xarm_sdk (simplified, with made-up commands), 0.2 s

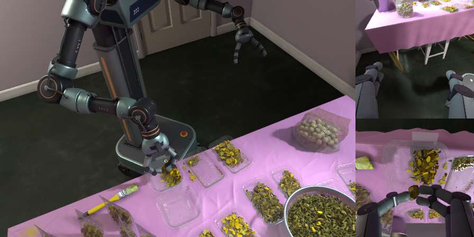R 434 -474 810, 31 -21 -93, 55 84 -1, 13, tips 0 -17 129, 12 15 131, -12 9 131. L 476 314 793, 53 -60 -60, -80 -58 -13, 126, tips 0 75 145, 12 -74 147, -12 -74 147. Camera 805 -894 1613, -40 58 -71, 87 47 -10
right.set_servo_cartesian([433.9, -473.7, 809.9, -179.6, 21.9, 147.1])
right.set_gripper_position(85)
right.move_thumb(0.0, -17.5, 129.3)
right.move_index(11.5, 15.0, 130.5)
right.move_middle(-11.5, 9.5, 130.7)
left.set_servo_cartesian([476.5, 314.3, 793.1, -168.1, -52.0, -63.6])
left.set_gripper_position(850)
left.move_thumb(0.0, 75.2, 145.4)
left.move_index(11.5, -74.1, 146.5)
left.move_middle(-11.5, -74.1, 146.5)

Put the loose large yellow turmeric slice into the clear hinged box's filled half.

right.set_servo_cartesian([433.6, -473.2, 810.0, -180.1, 22.1, 146.9])
right.set_gripper_position(0)
right.move_thumb(0.0, -15.5, 128.6)
right.move_index(11.5, 13.4, 129.1)
right.move_middle(-11.5, 8.4, 129.2)
left.set_servo_cartesian([476.5, 314.3, 793.2, -168.0, -52.1, -63.7])
